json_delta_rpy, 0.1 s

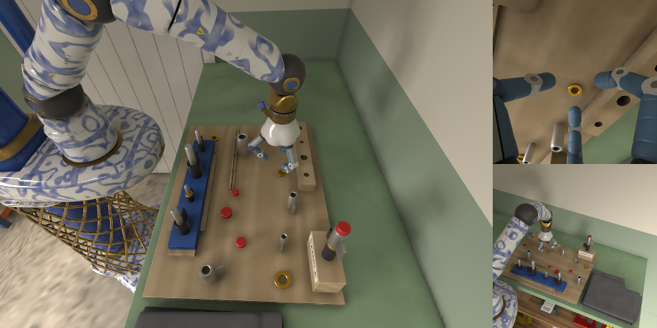R 575 -25 901, -1 3 -100, 100 1 -1, 51, tips 0 -33 135, 29 17 135, -29 17 135. Base. Camera 532 -466 1402, -6 64 -76, 100 4 -4

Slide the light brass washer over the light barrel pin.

{"arm": {"position": {"x": 3.0, "y": -4.9, "z": -2.3}, "rotation": {"roll": -0.3, "pitch": -0.2, "yaw": 0.0}, "grip": 0.30}}
